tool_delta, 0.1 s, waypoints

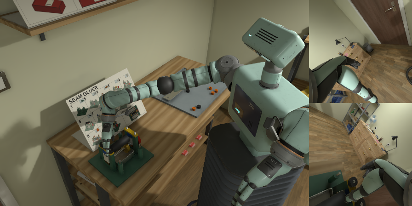R -198 816 748, 1 100 0, -19 0 -98, 53, tips 13 -4 105, 15 85 105, 4 38 75. L 222 517 327, 0 100 0, 84 0 55, 81, tips 13 10 103, 18 -89 104, 3 -90 105. Base. Camera 992, 0 61 79, 100 0 0

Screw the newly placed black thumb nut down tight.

R501500500499500501508t500493498i498504499m501499490 L500500500 B500500500
